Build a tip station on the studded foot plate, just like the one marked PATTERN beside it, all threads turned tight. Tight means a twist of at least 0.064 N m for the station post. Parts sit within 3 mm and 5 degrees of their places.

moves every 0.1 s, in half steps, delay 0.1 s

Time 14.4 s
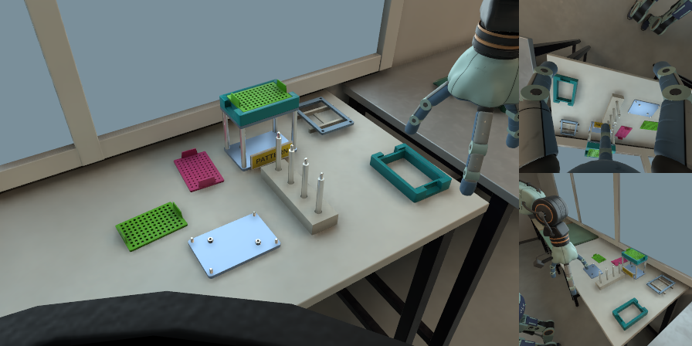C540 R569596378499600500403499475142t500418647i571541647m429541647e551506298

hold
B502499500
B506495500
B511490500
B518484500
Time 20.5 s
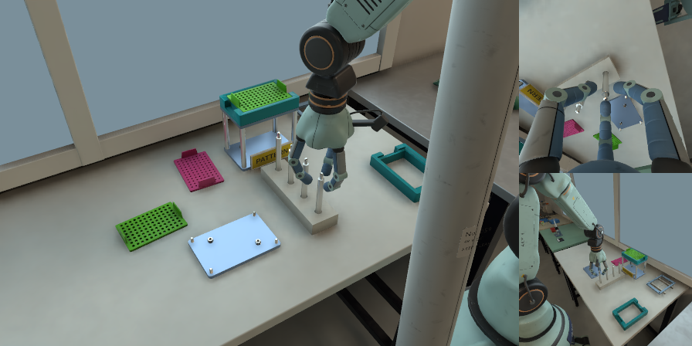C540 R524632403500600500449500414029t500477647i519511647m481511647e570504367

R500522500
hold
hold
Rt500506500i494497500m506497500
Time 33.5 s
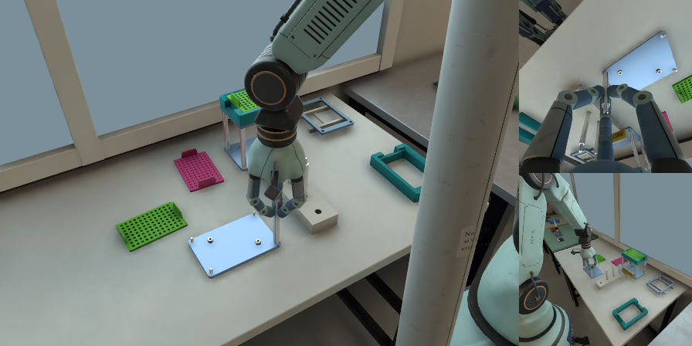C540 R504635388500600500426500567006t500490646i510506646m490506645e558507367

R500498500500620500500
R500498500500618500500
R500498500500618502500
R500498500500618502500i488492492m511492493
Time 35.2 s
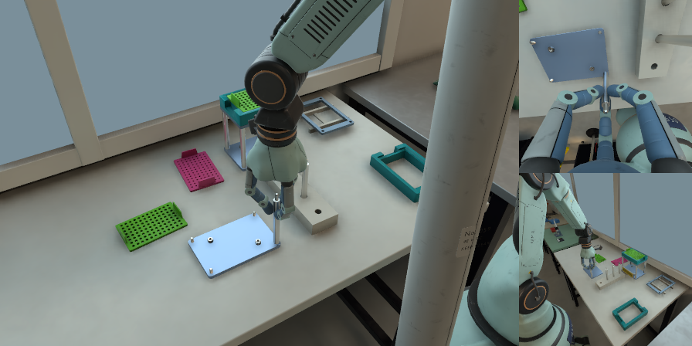C540 R504635388500600500599500487007t500489647i510505646m490506646e558507367

R500498500500484500500t500498500i502501500m498501500
R500498500500464500500t500496500i503502500m496502500
R500498500500438500500t500492499i506503499m494503500
R502500500500410500500i505503500
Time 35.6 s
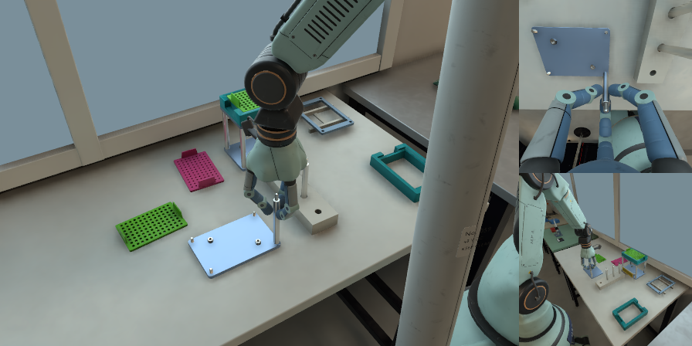C540 R504635388500600500600500507013t500486647i513507646m487507646e558507367

R500500500500392498500t500496500i503502500m497502501
R500500500500386498500
R500500500500384500500
R500500500500386500500
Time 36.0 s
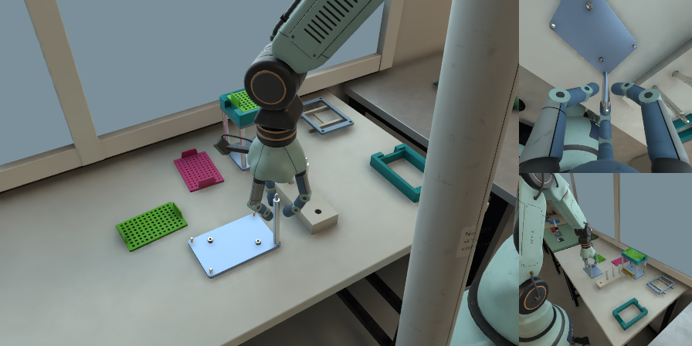C540 R504635388500600500564500577022t500480647i516509646m483509646e558507367

R500500500500386498500
R500500500500388498500
R500500500500384500500
R500500500500386500500
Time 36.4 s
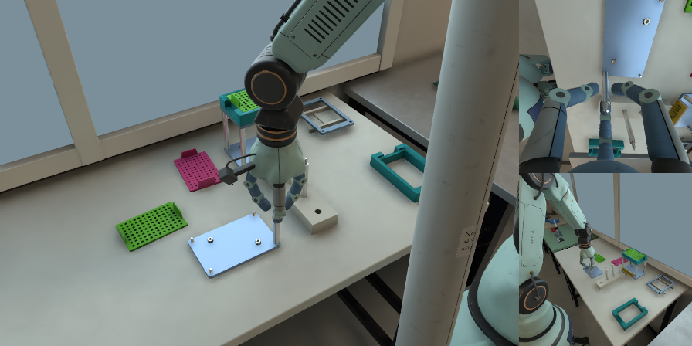C540 R504635388500600500483500599022t500480647i516509646m483510647e558507367

R500500500500384498500
R500500500500384498500
R500500500500386498500
R500500500500384500500
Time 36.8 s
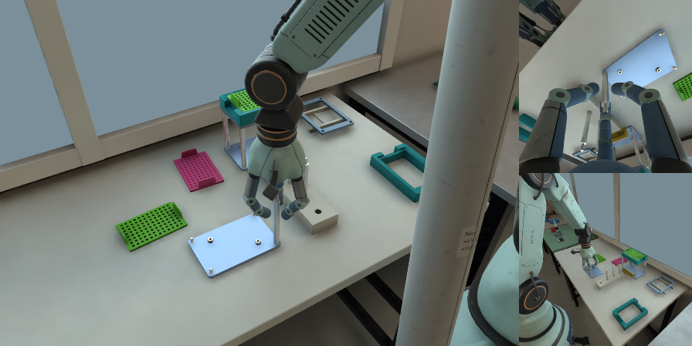C540 R504635388500600500414500551022t500480647i516509646m483510647e558507367

R500500500500386500500
R500500500500386498500
R500500500500386498500
R500500500500386500500
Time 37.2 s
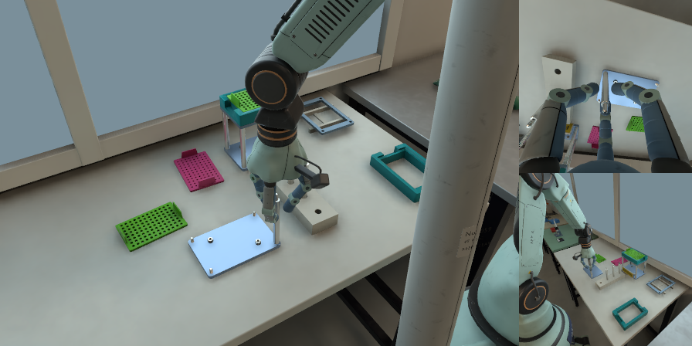C540 R504634388500600500405500468022t500480647i516509646m483510647e558507367

R500500500500386500500
R500500500500384498500
R500500500500386498500
R500500500500384500500
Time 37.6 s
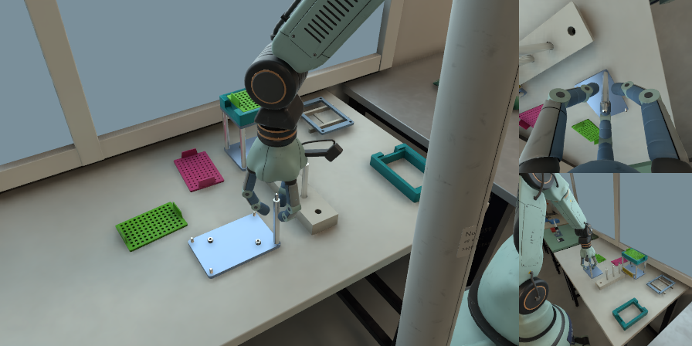C540 R504635388500600500462500407022t500480647i516509646m483510647e558507367

R500500500500384500500
R500500500500384500500
R500500500500388500500
R500500500500388500500
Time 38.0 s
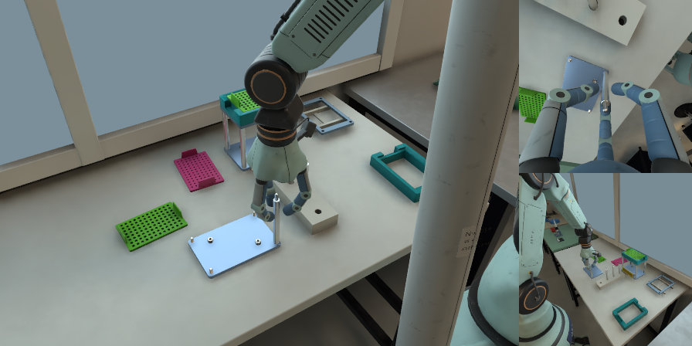C540 R504635388500600500547500412022t500480647i516509646m483510647e558507367

R500500500500412500500
R500500500500456500500
R500500500500488500500
hold
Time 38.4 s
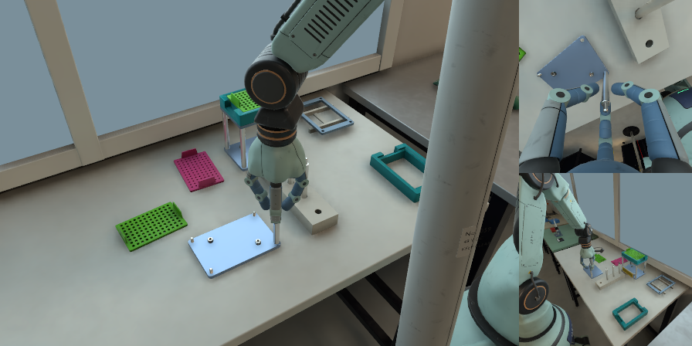C540 R504635388500600500584500446022t500480647i516509646m483510647e558507367

hold
R500500500500502500500t500505500i497498501m504498500
hold
R500500500500502500500t500505500i496498500m504498500
R500500500500504500500t500505500i495497500m505497500
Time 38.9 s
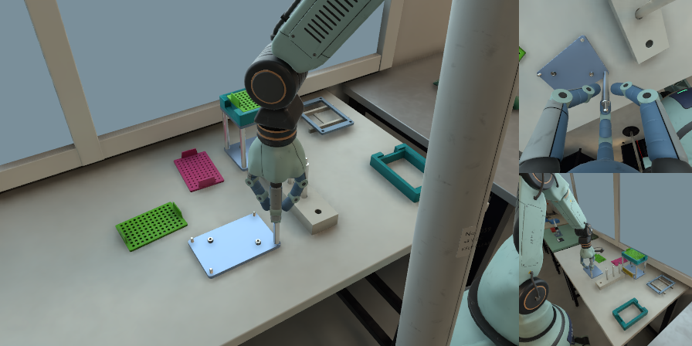C540 R504635388500600500584500445017t500484647i515508647m485508647e558507367

R500500500500504500500t500505500i495497500
R500500500500514500500t500503498i496498498m504498498
R500500500500554500500t500506496i491495494m508496495
R500500500500594500500t500509495i488493492m511494493
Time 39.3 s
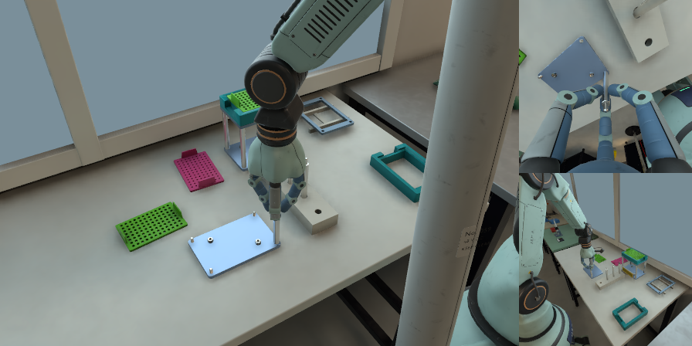C540 R504634388500600500581500441009t500488647i511506647m489506647e558507367

R500500500500614500500t500510495i487493492m511493493
R500498500500618500500t500511495i486493492m512492493
R502498500500620500500
R502498500500620500500
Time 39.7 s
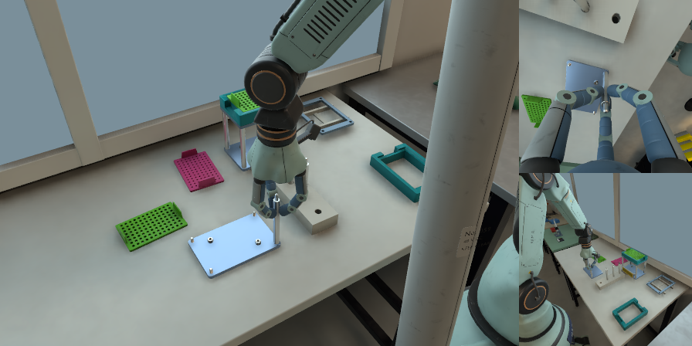C540 R504635388500600500515500401006t500489646i510505646m491506645e558507367

R500498498500620500500
R500498498500618500500
R500498500500618500500
R500498500500618500500
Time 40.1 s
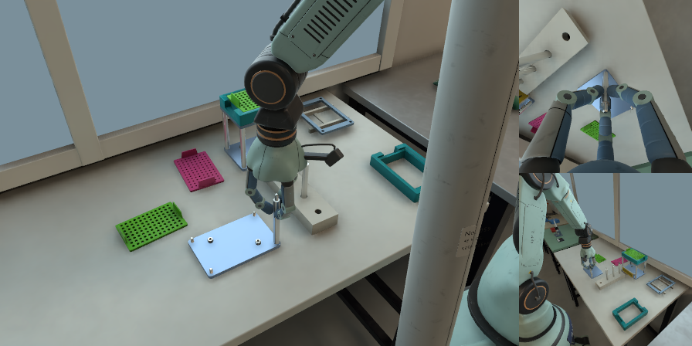C540 R504635388500600500432500426006t500489646i510505646m491505646e558507367

R500498498500620502500
R500498498500618502500
R500498498500620500500
R500498500500618500500
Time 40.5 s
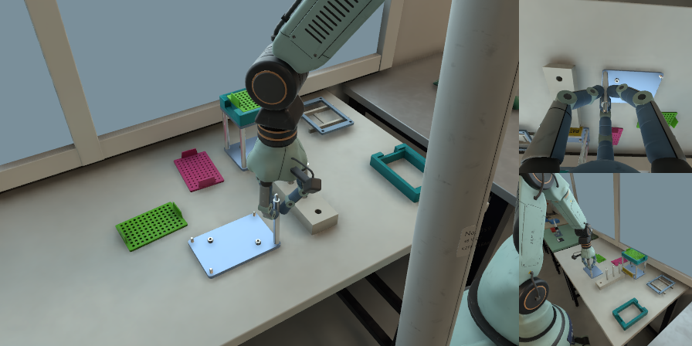C540 R504635388500600500400500506006t500489646i510506646m490505646e558507367

R500498500500616500500
R500498498500616502500
R500498498500618502500
R500498500500620500500
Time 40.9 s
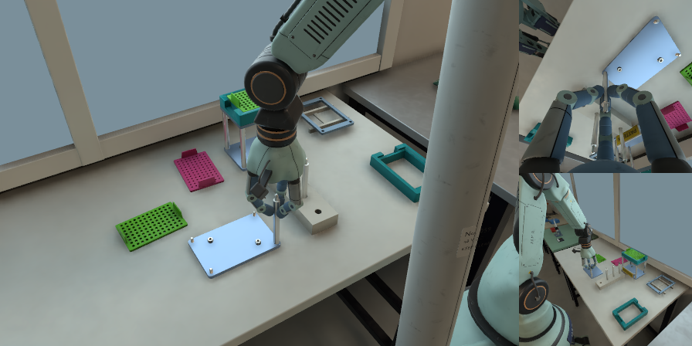C540 R504635388500600500441500581006t500489646i510506646m490505646e558507367

R500498500500620500500
R500498500500618502500
R500498500500620502500
R500498500500620502500
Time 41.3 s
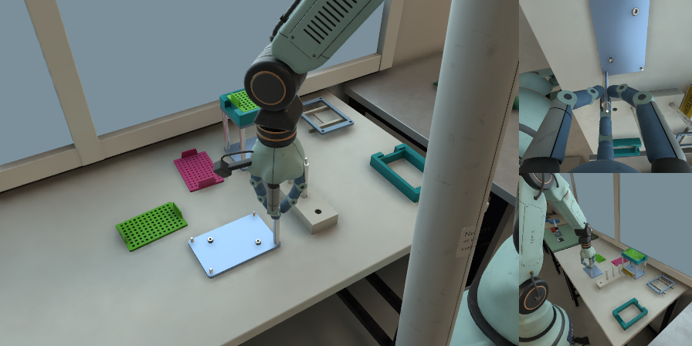C540 R504635388500600500526500596006t500489646i510506646m490506646e558507367

R500498500500618500500
R500498500500616500500i487491492m512492492
R500498500500620500500
R500498500500610502500
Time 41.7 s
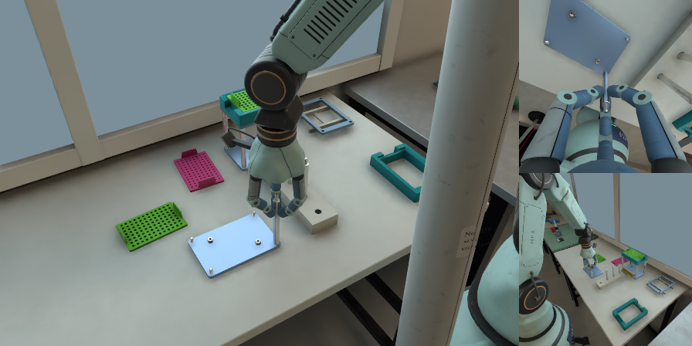C540 R504635388500600500592500539006t500489646i510506646m490506646e558507367

R500498500500570500500
hold
Rt500509495i489493493m510494494
Rt500507496i491495494m507495495
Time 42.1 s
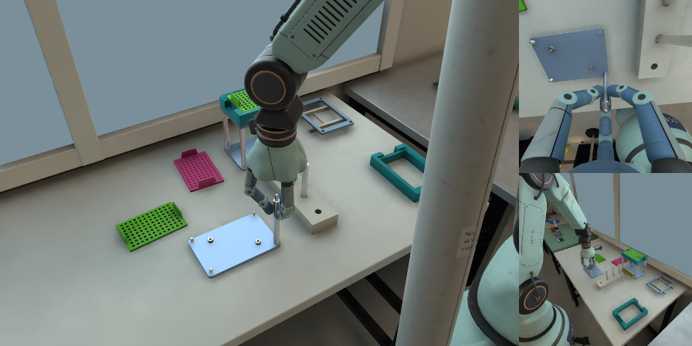C540 R504635388500600500599500488006t500489646i510505646m491505646e558507367

hold
hold
R500496498i491494495
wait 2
Rt500506497i492495495m506495496
R500496500500494500500t500502499i497498499m502498499
R500496500500474500500t500499500i501501500m499501500
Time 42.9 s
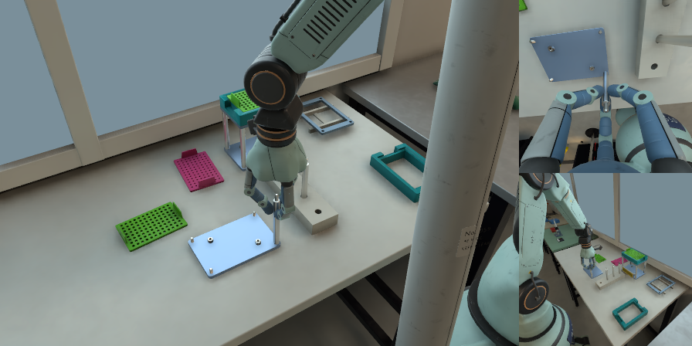C540 R504635388500600500599500489007t500489646i511506646m490506646e558507367

R500496498500452500500t500497500i503502500m497502500
R500498498500422500500t500495500i505502500m496503500
R500500500500398500500t500494500i505503499m495503500
R500500500500390500500i504502500m496502501
